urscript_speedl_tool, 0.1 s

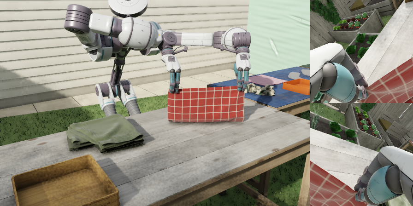R 88 386 1307, 0 100 -8, 8 -8 -99, 0, tips 19 49 155, 30 64 155, 6 63 156. L 416 386 1317, 0 100 -7, 3 7 100, 0, tips 20 -47 154, 29 -65 155, 7 -62 155. Base. Camera 1383, -1 33 94, 100 2 0

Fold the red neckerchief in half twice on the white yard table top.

speedl(in_tool([0.002, 0.047, 0.010, 0.22, 0.06, 0.02]), a=5) # right
rq_move(255) # right
set_thumb([0.000, 0.000, 0.000]) # right
set_index([0.000, 0.000, 0.000]) # right
set_middle([0.000, 0.000, 0.000]) # right
speedl(in_tool([0.000, -0.045, 0.018, -0.22, 0.05, 0.03]), a=5) # left
rq_move(255) # left
set_thumb([0.000, 0.000, 0.000]) # left
set_index([0.000, 0.000, 0.000]) # left
set_middle([0.000, 0.000, 0.000]) # left
set_base([0.000, 0.000, 0.00])
